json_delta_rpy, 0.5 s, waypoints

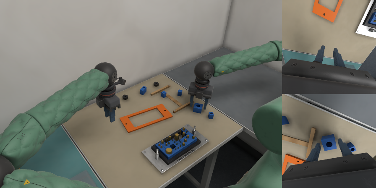R 579 -264 836, 0 0 -100, -83 -55 0, 58. L 666 194 954, 0 0 -100, -100 0 0, 29. Camera -22 534 1653, 64 -47 -61, -60 -80 -1

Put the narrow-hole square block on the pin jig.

{"right": {"position": {"x": 0.1, "y": 0.1, "z": 1.7}, "rotation": {"roll": 0.0, "pitch": 0.1, "yaw": 0.0}, "grip": 0.28}, "left": {"position": {"x": 0.1, "y": 0.0, "z": -0.1}}}
